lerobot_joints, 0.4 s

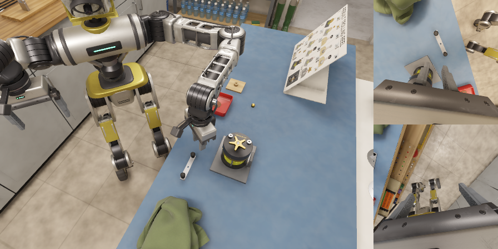R joints 138 53 -109 115 -56 97 -120, 344 -211 309, 0 0 -100, 0 -100 0, 110. L joints 98 40 -92 88 95 -93 -36, 497 197 170, 0 0 -100, -100 -10 -1, 31. Torso joints 377. Base. Camera 862 25 793, -57 21 -79, 36 93 -2
{"right_j1.pos": 137.8, "right_j2.pos": 52.8, "right_j3.pos": -108.6, "right_j4.pos": 115.1, "right_j5.pos": -56.2, "right_j6.pos": 97.1, "right_j7.pos": -120.4, "right_grip.pos": 100, "left_j1.pos": 97.5, "left_j2.pos": 39.8, "left_j3.pos": -92.1, "left_j4.pos": 87.9, "left_j5.pos": 95.3, "left_j6.pos": -93.0, "left_j7.pos": -36.4, "left_grip.pos": 28, "t1.pos": 377.5, "forward.pos": 0.0, "left.pos": 0.0, "turn_left.pos": 0.0}

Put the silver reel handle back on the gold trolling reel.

{"right_j1.pos": 137.9, "right_j2.pos": 52.8, "right_j3.pos": -108.5, "right_j4.pos": 115.0, "right_j5.pos": -56.1, "right_j6.pos": 97.2, "right_j7.pos": -120.4, "right_grip.pos": 100, "left_j1.pos": 90.5, "left_j2.pos": 35.9, "left_j3.pos": -95.8, "left_j4.pos": 90.0, "left_j5.pos": 90.5, "left_j6.pos": -84.3, "left_j7.pos": -0.2, "left_grip.pos": 28, "t1.pos": 376.3, "forward.pos": 0.1, "left.pos": 0.0, "turn_left.pos": 0.0}
